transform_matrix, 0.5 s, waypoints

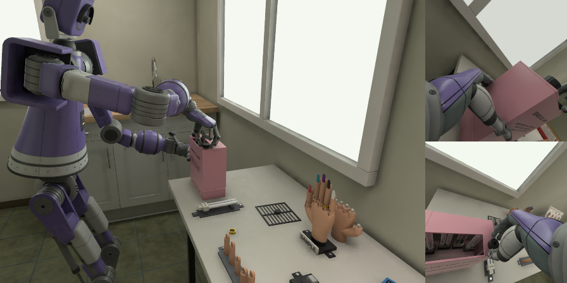R 488 -54 239, 0 0 -100, 93 -38 0, 30, tips 15 24 125, 24 69 126, 6 70 126, -10 40 66. L 493 111 113, 15 -98 -8, -99 -15 0, 96, tips 14 14 122, 20 -105 124, 4 -99 126, -13 -100 122. Base. Camera 336 -1073 607, 16 93 -33, 99 -17 0
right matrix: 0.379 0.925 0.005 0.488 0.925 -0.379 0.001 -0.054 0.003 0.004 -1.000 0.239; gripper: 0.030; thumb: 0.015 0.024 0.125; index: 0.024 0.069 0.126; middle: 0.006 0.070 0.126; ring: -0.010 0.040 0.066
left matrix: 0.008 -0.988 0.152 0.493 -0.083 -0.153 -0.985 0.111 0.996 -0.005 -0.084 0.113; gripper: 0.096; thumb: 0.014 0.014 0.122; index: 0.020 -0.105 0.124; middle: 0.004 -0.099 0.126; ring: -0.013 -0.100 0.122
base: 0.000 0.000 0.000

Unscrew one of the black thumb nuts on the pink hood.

right matrix: 0.352 0.936 0.000 0.488 0.936 -0.352 -0.004 -0.053 -0.004 0.002 -1.000 0.238; gripper: 0.017; thumb: 0.015 0.030 0.125; index: 0.024 0.063 0.126; middle: 0.006 0.064 0.126
left matrix: 0.017 -0.988 0.153 0.493 -0.093 -0.154 -0.984 0.111 0.995 0.003 -0.095 0.113; gripper: 0.087; thumb: 0.015 -0.013 0.127; index: 0.021 -0.096 0.127; middle: 0.004 -0.089 0.126; ring: -0.013 -0.095 0.123
